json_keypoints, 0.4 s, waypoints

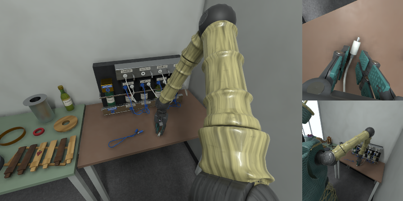R 544 -533 20, -3 5 -100, 90 44 0, 26. Base. Head -42 37. Camera 114 -59 762, 59 -53 -60, -67 -74 0
{"arm": {"points": [547.4, -538.9, 139.5, 523.6, -543.0, 19.7, 565.1, -522.4, 19.7]}, "base": [0.0, 0.0, 0.000], "head": [-0.734, 0.646]}

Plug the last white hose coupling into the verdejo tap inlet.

{"arm": {"points": [546.7, -538.2, 138.9, 528.3, -539.9, 19.1, 559.3, -524.6, 19.1]}, "head": [-0.732, 0.646]}
